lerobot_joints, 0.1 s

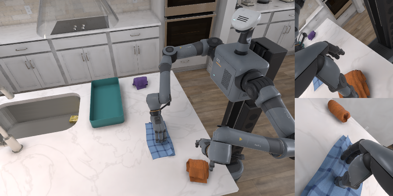R joints 84 25 -87 83 103 -40 -25, 542 156 16, 1 0 -100, 0 100 0, 48, tips 17 15 124, 26 79 125, 6 79 125, -15 79 121. L joints -9 72 22 113 117 -102 -75, 380 394 112, 0 0 -100, 17 99 0, 96, tips 17 13 122, 29 -107 123, 6 -107 125, -18 -107 121. Torso joints 692. Base. Camera 714 810 899, -12 -74 -66, -98 20 -5
{"right_j1.pos": 84.3, "right_j2.pos": 25.2, "right_j3.pos": -87.0, "right_j4.pos": 82.6, "right_j5.pos": 103.2, "right_j6.pos": -39.7, "right_j7.pos": -24.7, "right_grip.pos": 50, "right_thumb_x.pos": 16.8, "right_thumb_y.pos": 14.6, "right_thumb_z.pos": 123.6, "right_index_x.pos": 26.5, "right_index_y.pos": 78.8, "right_index_z.pos": 124.8, "right_middle_x.pos": 5.6, "right_middle_y.pos": 78.8, "right_middle_z.pos": 124.6, "right_ring_x.pos": -15.4, "right_ring_y.pos": 78.6, "right_ring_z.pos": 120.9, "left_j1.pos": -9.0, "left_j2.pos": 72.1, "left_j3.pos": 22.1, "left_j4.pos": 113.5, "left_j5.pos": 116.5, "left_j6.pos": -102.1, "left_j7.pos": -74.9, "left_grip.pos": 100, "left_thumb_x.pos": 16.8, "left_thumb_y.pos": 13.4, "left_thumb_z.pos": 121.6, "left_index_x.pos": 29.1, "left_index_y.pos": -106.6, "left_index_z.pos": 123.2, "left_middle_x.pos": 5.6, "left_middle_y.pos": -106.8, "left_middle_z.pos": 124.7, "left_ring_x.pos": -18.0, "left_ring_y.pos": -106.6, "left_ring_z.pos": 120.9, "t1.pos": 691.6, "forward.pos": 0.0, "left.pos": 0.0, "turn_left.pos": 0.0}

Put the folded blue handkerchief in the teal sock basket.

{"right_j1.pos": 84.1, "right_j2.pos": 24.9, "right_j3.pos": -87.2, "right_j4.pos": 82.1, "right_j5.pos": 103.2, "right_j6.pos": -39.8, "right_j7.pos": -24.9, "right_grip.pos": 47, "right_thumb_x.pos": 16.8, "right_thumb_y.pos": 16.1, "right_thumb_z.pos": 124.1, "right_index_x.pos": 26.4, "right_index_y.pos": 77.6, "right_index_z.pos": 125.3, "right_middle_x.pos": 5.6, "right_middle_y.pos": 78.0, "right_middle_z.pos": 124.7, "right_ring_x.pos": -15.9, "right_ring_y.pos": 78.6, "right_ring_z.pos": 120.8, "left_j1.pos": -8.7, "left_j2.pos": 72.2, "left_j3.pos": 21.8, "left_j4.pos": 113.3, "left_j5.pos": 116.5, "left_j6.pos": -102.1, "left_j7.pos": -74.9, "left_grip.pos": 100, "left_thumb_x.pos": 16.9, "left_thumb_y.pos": 13.5, "left_thumb_z.pos": 122.1, "left_index_x.pos": 29.1, "left_index_y.pos": -106.7, "left_index_z.pos": 123.2, "left_middle_x.pos": 5.6, "left_middle_y.pos": -106.8, "left_middle_z.pos": 124.6, "left_ring_x.pos": -18.3, "left_ring_y.pos": -106.8, "left_ring_z.pos": 120.9, "t1.pos": 691.3, "forward.pos": 0.0, "left.pos": 0.0, "turn_left.pos": 0.0}
